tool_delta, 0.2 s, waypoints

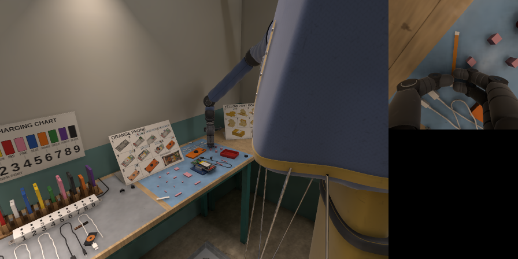R 98 673 1507, 1 100 0, -10 0 -99, 0, tips 0 -11 158, 15 9 159, -15 10 160. Base. Camera 676, -2 33 94, 100 5 0

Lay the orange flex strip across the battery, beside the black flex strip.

R500505478500500500500t500502499i500498499m500498499 B500500500
